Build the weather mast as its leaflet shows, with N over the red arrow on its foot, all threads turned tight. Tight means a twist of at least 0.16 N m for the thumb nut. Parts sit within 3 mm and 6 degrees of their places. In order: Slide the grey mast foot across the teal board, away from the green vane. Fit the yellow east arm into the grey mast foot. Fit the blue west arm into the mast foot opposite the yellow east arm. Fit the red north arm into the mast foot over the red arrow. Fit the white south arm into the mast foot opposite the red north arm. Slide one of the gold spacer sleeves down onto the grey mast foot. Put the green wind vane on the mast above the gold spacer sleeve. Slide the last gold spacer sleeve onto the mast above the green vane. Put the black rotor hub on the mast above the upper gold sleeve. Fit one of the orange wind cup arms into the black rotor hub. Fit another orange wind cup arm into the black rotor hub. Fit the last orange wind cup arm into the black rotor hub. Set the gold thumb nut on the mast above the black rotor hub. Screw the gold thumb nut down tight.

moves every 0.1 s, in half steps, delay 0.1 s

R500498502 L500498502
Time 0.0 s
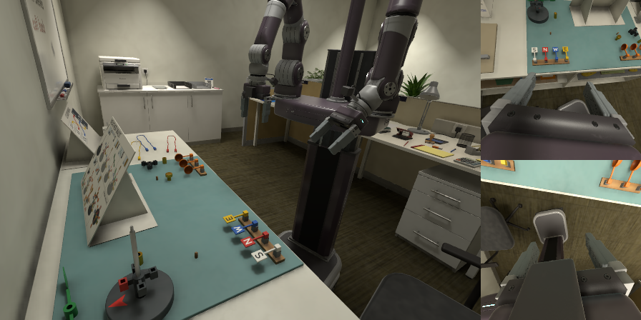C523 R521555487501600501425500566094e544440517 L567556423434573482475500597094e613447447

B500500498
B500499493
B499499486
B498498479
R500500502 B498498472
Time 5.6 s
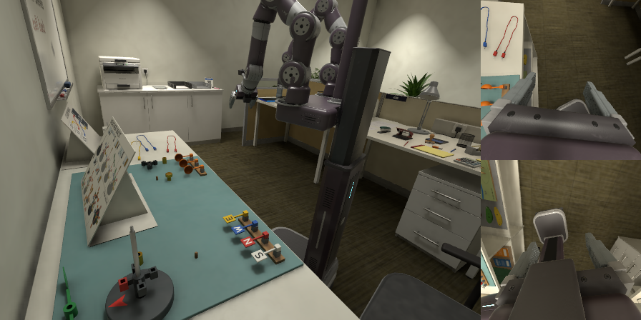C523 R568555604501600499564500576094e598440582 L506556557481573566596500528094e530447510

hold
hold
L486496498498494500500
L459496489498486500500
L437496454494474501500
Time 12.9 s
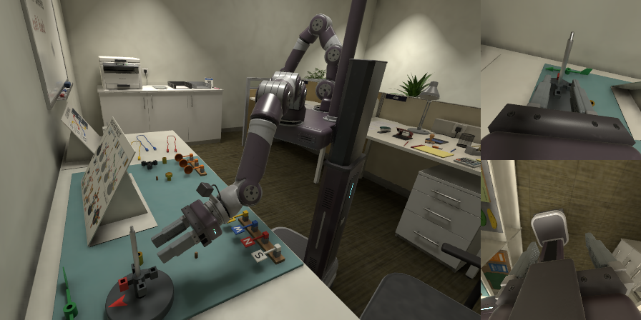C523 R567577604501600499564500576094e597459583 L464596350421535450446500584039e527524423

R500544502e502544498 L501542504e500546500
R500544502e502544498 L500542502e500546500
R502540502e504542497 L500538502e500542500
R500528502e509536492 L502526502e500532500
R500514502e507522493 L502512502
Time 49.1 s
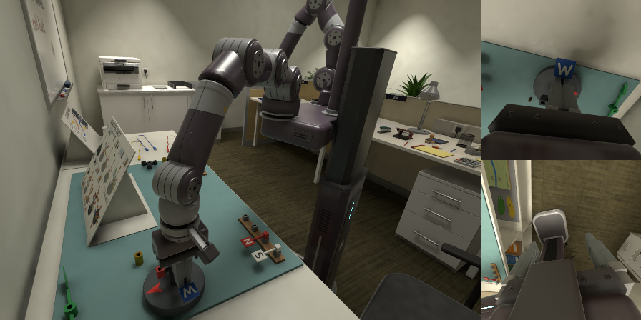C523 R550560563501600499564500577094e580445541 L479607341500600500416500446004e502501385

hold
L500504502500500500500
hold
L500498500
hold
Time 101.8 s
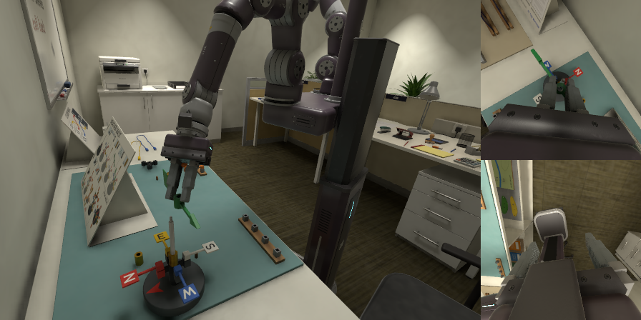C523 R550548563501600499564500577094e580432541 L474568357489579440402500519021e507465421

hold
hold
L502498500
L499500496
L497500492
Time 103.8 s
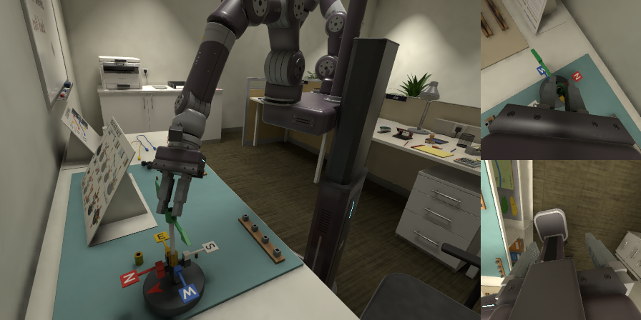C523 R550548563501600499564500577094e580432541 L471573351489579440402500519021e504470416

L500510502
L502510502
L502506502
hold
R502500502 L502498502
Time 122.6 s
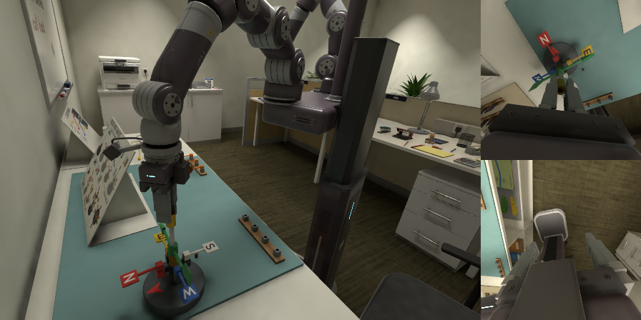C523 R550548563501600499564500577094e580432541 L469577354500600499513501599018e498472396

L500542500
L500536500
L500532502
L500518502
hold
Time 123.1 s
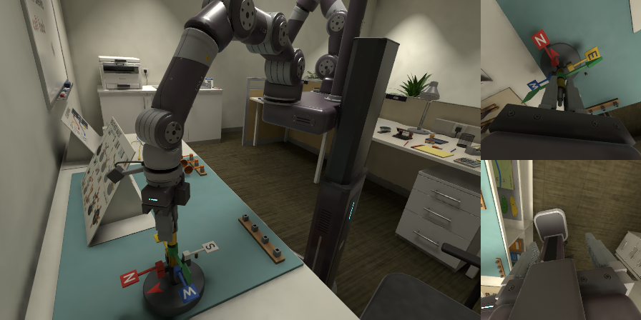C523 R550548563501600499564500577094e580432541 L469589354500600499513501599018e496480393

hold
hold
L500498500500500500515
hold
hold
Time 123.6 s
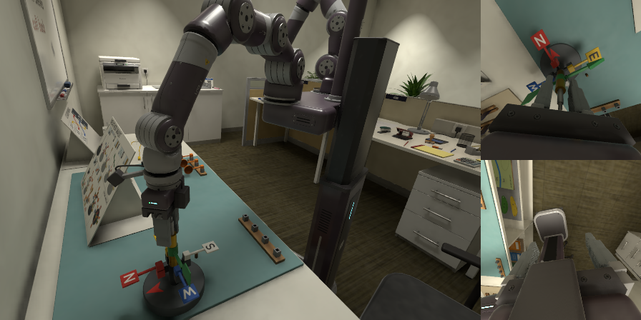C523 R550548563501600499564500577094e580432541 L469590354500600499513501599033e496481393

hold
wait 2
L502470502
L501438504498500502500
L498412513497502505500
L490404526496504511500
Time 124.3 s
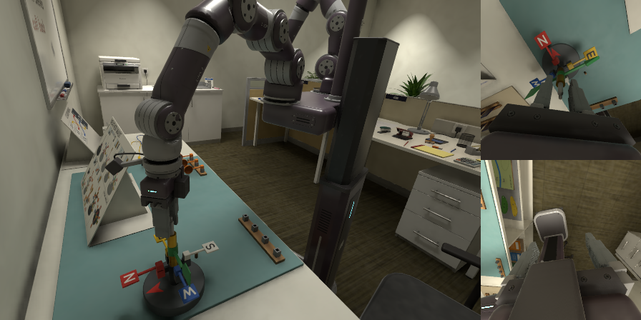C523 R550548563501600500564500577094e580432541 L469582354499600498513502599033e497476394

L472424560490512526500
L457454591485520539500
L460486596485520539500
L467508587489518530500
L468522585490518524500
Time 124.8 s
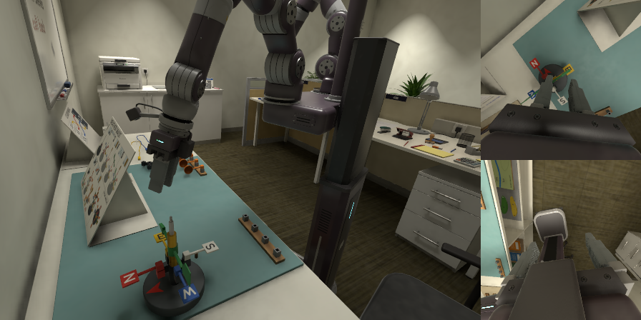C523 R550548563501600500564500577094e580432541 L461569373472595489524518596033e501457407

L465528600492522522500
L462532618495524517500
L459532625495526509500
L457532627497526505500
L457534625498526500500
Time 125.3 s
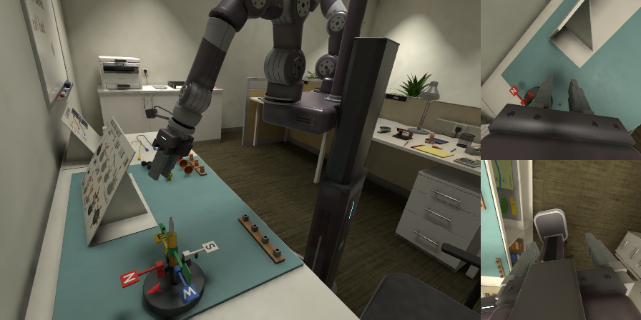C523 R550548563501600500564500577094e580432541 L450577401457590490540528587033e504465427

L459534625498526498500
L461534623497526496500
L461534625497526494500
L459534625497526494500
L457532623499526496500
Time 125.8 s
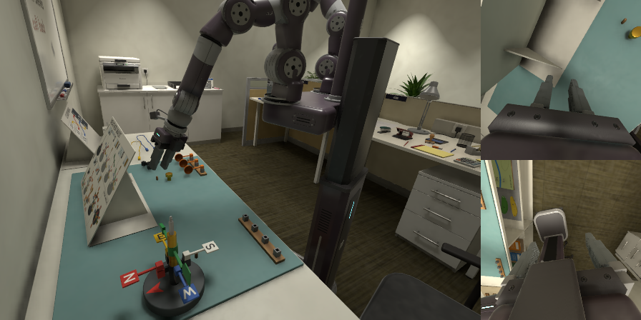C523 R550548563501600500564500577094e580432541 L439586433459591497559529575033e498473442

L455532626501526496500
L453534624504528497500
L451534622508528497500
L449532623512528498500
L444534622518530497500
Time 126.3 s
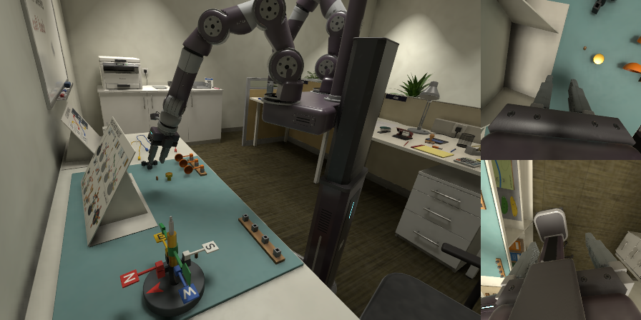C523 R550548563501600499564500577094e580432541 L427595465464593508577525559033e483480457

L440534622526532495500
L434534623535534494500
L435534617541534493500
L445538601539528493500
L455540581532522494500
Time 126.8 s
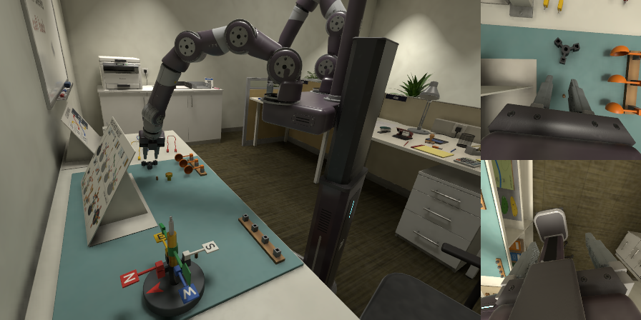C523 R550548563501600499564500577094e581432541 L409606499478587544593505537033e462500466

L475542551520514497500
L492536526
L500522510
hold
hold
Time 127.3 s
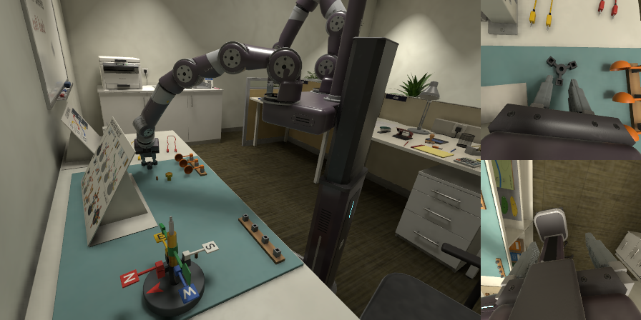C523 R550548563501600499564500577094e581432541 L405613506482583553595500532033e461514467

hold
hold
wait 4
L501512504500500502500
L497526509502498502500
L496532511
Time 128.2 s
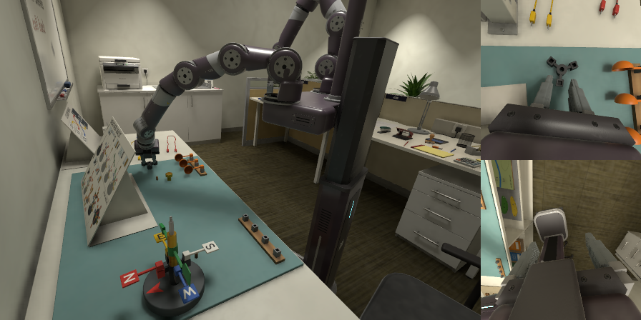C523 R550548563501600499564500577094e581432541 L405616507482583553595500532033e462516468

L498528511
L499524508
L501520506
L501510504
hold
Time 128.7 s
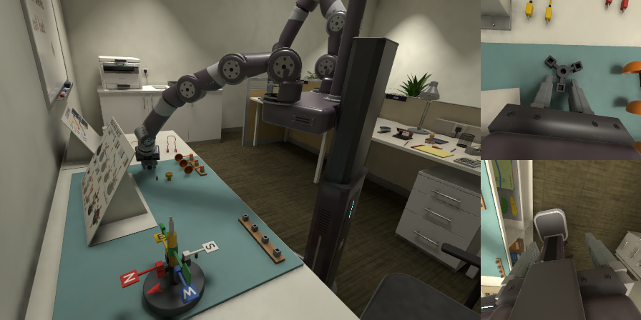C523 R550548563501600499564500577094e581432541 L404623509482583553595500532033e463526468

hold
L502498500500500502467
hold
hold
hold
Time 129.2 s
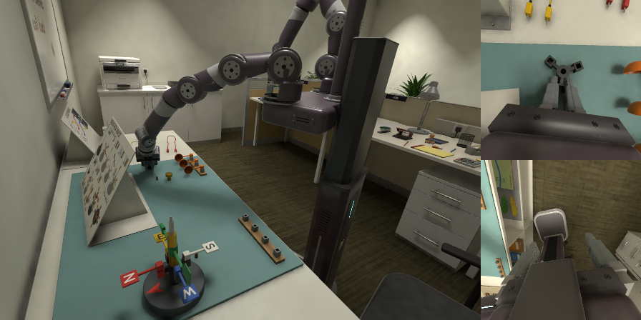C523 R550548563501600499564500577094e581432541 L404623509481582553595501532015e464527469

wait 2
L502470498
L505444493498498500500
L516428475491492497500
L532426452485482497500
L547436423479472496500
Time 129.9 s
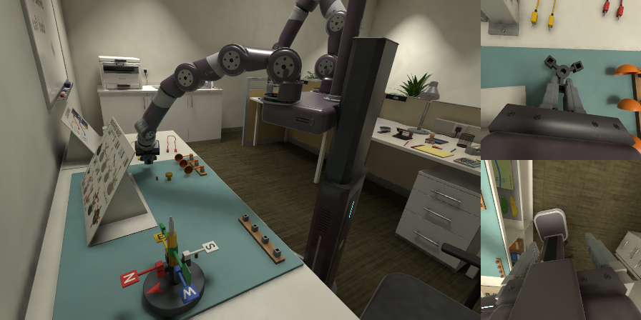C523 R550548563501600499564500577094e581432541 L404614507479583551594502535015e462514469

L562448400473462495500
L570456388471458495500
L573458386471458495500
L573460384473456495500
L573460384475456496500
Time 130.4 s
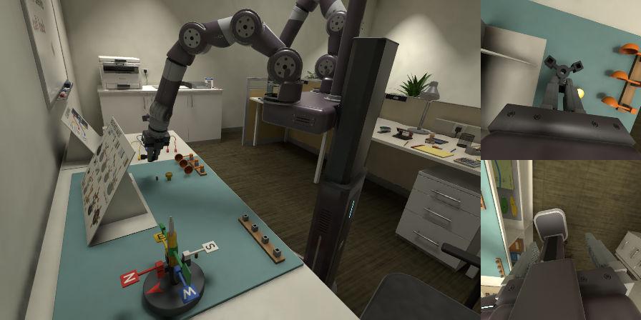C523 R550548563501600499564500577094e580432541 L418600482469592523577510563015e469486464

L571460384479458498500
L569460384484458499500
L569460384486456500500
L569462386488456500500
L571462386488456500500
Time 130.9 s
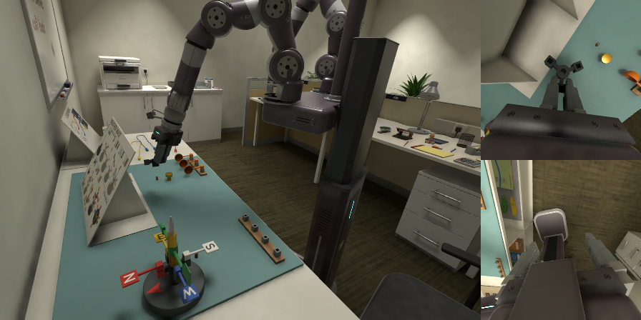C523 R550548563501600499564500577094e580432541 L437589448466594493544522587015e491472452

L569462384490458502500
L567462385492458501500
L567462387494458501500
L567462387494458503500
L567462387497460505500
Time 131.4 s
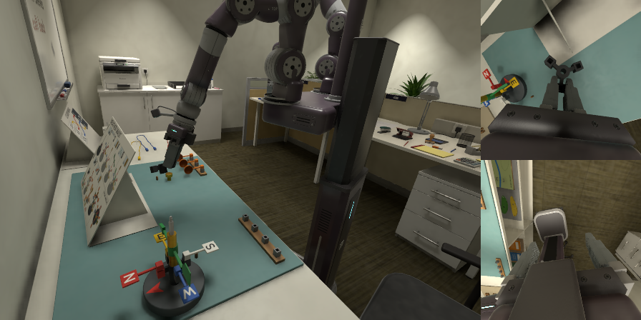C523 R550548563501600499564500577094e580432541 L453580421470592477513528595015e502466444

L566462389501460506500
L563462387504460510500
L561464388507462515500
L559464388508464521500
L557464386511466529500
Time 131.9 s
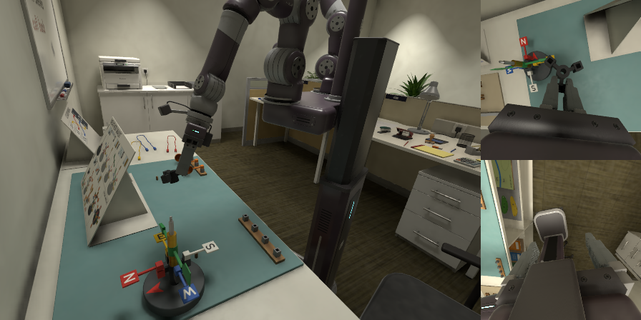C523 R550548563501600499564500577094e580432541 L469570391471591470477524594015e513459433

L553466387512468534500
L547476398512470534500
L540490414509476531500
L525512449503486520500
L511526480499494508500
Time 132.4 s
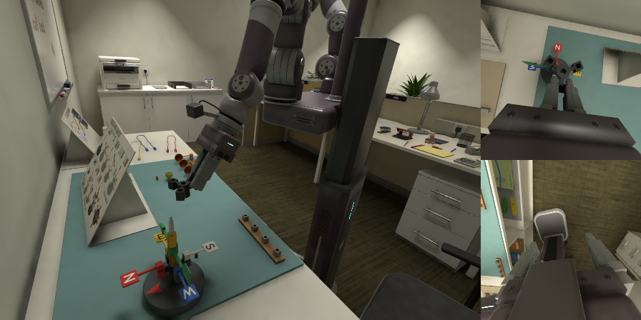C523 R550548563501600499564500577094e580432541 L482564364455584470449503586015e524460419

L502522498
L500510502500498500500
hold
hold
hold
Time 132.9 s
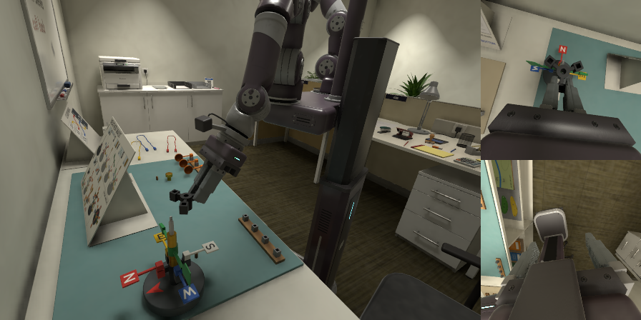C523 R550548563501600499564500577094e580432541 L483568361453582469446500584015e525465417

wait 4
L501498504
hold
hold
hold
L489500494
L478500488500502500500
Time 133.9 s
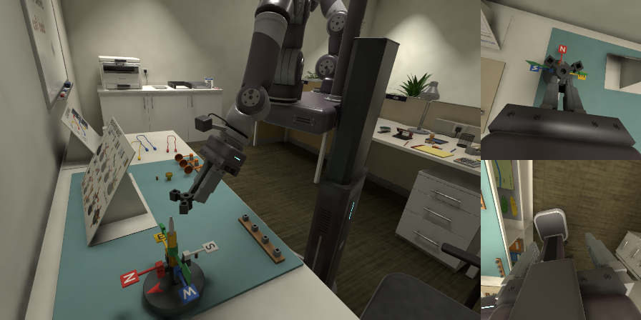C523 R550548563501600499564500577094e580432541 L483569361453582469446500584015e525465417

L473500484
L475502484
L481504487
L486506490
hold
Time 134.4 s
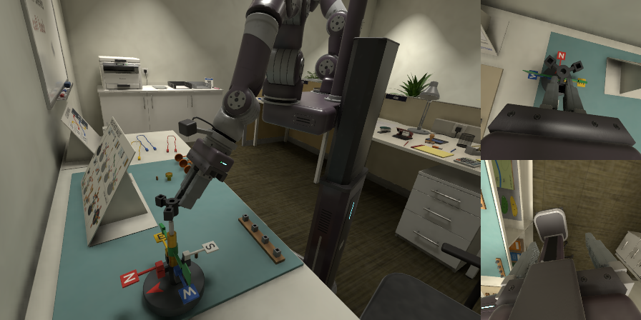C523 R550548563501600499564500577094e580432541 L476570357452582470447500584015e521466413

hold
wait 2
L500498502
L500502502
L500508502
L502510502
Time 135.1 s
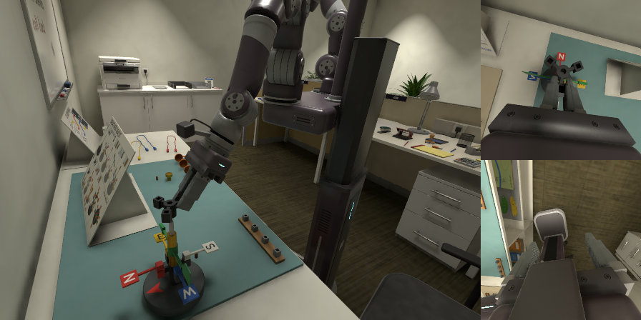C523 R550548563501600499564500577094e580432541 L476571357452582469446500584015e520467412

L502510502
L500508502
L500508502
L502508502
L502510502
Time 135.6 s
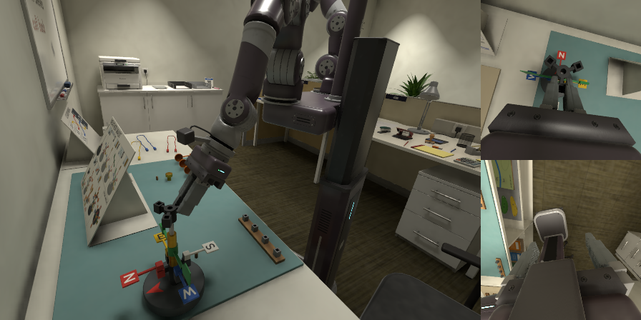C523 R550548563501600499564500577094e580432541 L476574357452582469446500584015e520471411

L500510502
L500508502
L500508502
L502510502
L502510502
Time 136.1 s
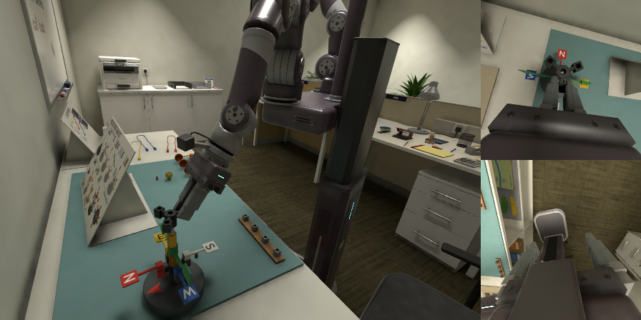C523 R550548563501600499564500577094e580432541 L476577357452582469446500584015e520473411

L500508502
L500508502
L502508502
L502508502
L500510502
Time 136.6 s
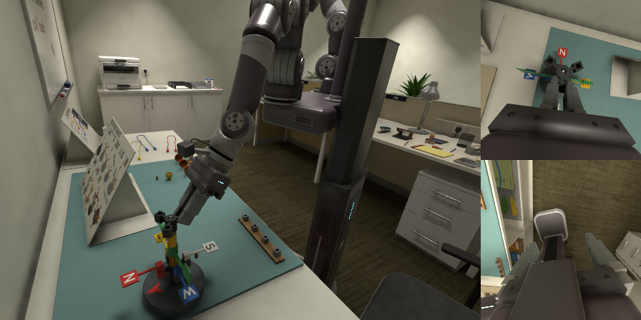C523 R550548563501600499564500577094e580432541 L476580356452582469446500584015e519475410

L500510502
L500508502
hold
hold
hold
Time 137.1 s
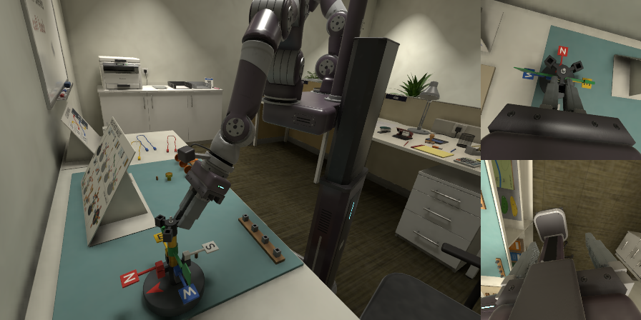C523 R550548563501600499564500577094e580432541 L476582357452582469446500584015e519478410

L500500502500500500514
hold
hold
hold
L502498502
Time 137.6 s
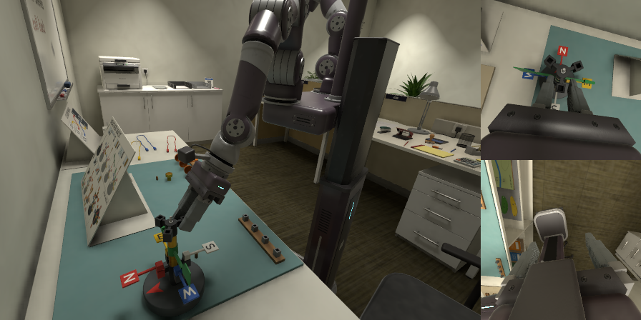C523 R550548563501600499564500577094e580432541 L476582357452582469446500584029e519478410

hold
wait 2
L512472508
L522448519500504498500
L523438539494520489500
L518446558490538477500
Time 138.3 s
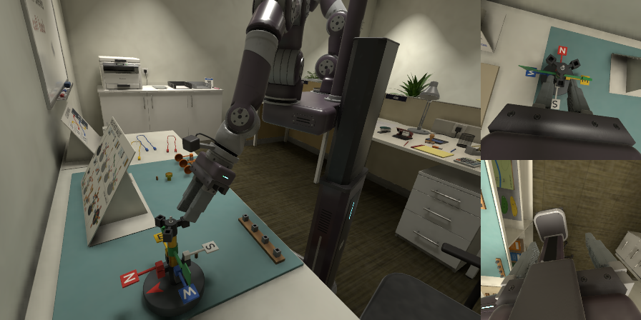C523 R550548563501600500564500577094e580432541 L479576359452583470448502586029e521473412

L505470574486562464500
L492496583484582456500
L485510588484592454500
L485514588486596456500
L485512590488600457500
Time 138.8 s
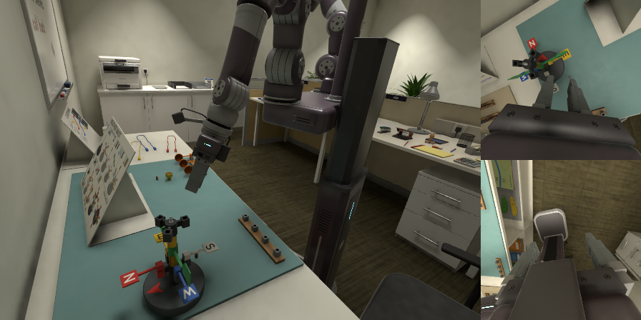C523 R550548563501600500564500577094e580432541 L478572379468593483515523596029e517459418

L486512592489602461500
L486514592489604470500
L486514592490608475500
L484512592488610480500
L482514593487610484503
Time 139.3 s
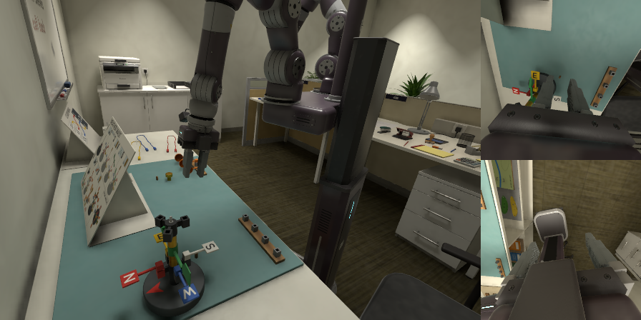C523 R550548563501600500564500577094e580432541 L473576405488599491595514529029e497453422

L481516591486610490500
L479514589485610495500
L478514591486610498500
L478514591484608503500
L477516589483608507500
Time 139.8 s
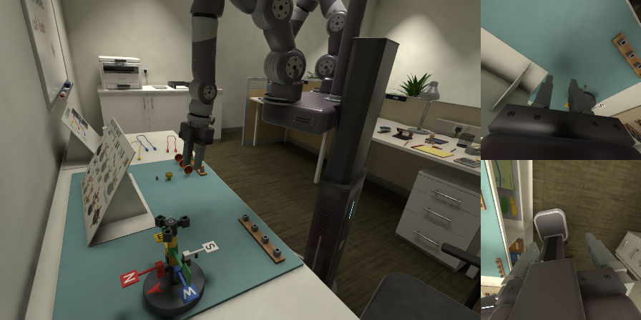C523 R550548563501600500564500577094e580432541 L468581426485598490581507442032e488455434

L478516591481608509500
L478518591482608511500
L479518591480606514500
L481518591478606514500
L481516591474606515500
